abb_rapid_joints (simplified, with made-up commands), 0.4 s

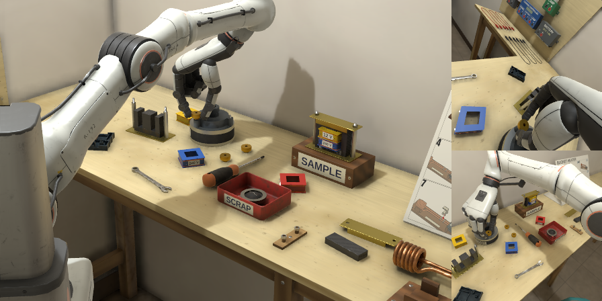R joints 41 54 41 -6 121 -149, 640 -337 85, 0 0 -100, 37 93 0, 9, tips 21 44 176, 22 86 178, 9 62 105, -14 57 93, -30 56 84. Torso joints 371. Base. Camera -1066 -262 799, 90 -8 -43, -8 -100 1
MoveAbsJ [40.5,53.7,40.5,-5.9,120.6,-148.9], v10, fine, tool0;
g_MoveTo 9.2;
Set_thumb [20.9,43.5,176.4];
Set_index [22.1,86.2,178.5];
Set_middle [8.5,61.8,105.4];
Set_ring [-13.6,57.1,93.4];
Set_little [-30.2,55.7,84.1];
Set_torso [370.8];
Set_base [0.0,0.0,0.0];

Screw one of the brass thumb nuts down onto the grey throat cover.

MoveAbsJ [41.8,37.4,67.7,14.0,85.1,-116.7], v300, fine, tool0;
g_MoveTo 0.0;
Set_thumb [23.2,56.4,173.4];
Set_index [24.2,73.7,174.8];
Set_middle [9.3,61.9,96.9];
Set_ring [-14.1,56.8,86.3];
Set_little [-29.2,57.0,77.6];
Set_base [0.0,-0.1,0.0];
